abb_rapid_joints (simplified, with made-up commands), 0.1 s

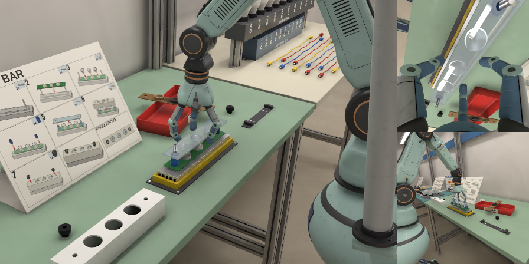R joints -6 14 119 -2 38 8, 391 41 80, 0 0 -100, 100 -1 0, 74, tips 0 -47 147, 38 22 146, -37 23 146. Torso joints 256. Base. Camera -145 1024 647, 42 -79 -45, -87 -49 5
MoveAbsJ [-5.9,14.0,119.0,-1.7,38.2,7.5], v10, fine, tool0;
g_MoveTo 74.0;
Set_thumb [0.0,-47.5,146.7];
Set_index [37.7,22.1,145.8];
Set_middle [-37.4,22.8,145.9];
Set_torso [255.5];
Set_base [0.0,0.0,0.0];

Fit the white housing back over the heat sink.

MoveAbsJ [-5.9,13.9,119.0,-1.7,38.3,7.5], v10, fine, tool0;
g_MoveTo 76.0;
Set_thumb [0.0,-46.5,146.4];
Set_index [39.4,22.9,146.9];
Set_middle [-39.2,23.5,146.9];
Set_base [-0.1,-0.2,0.0];
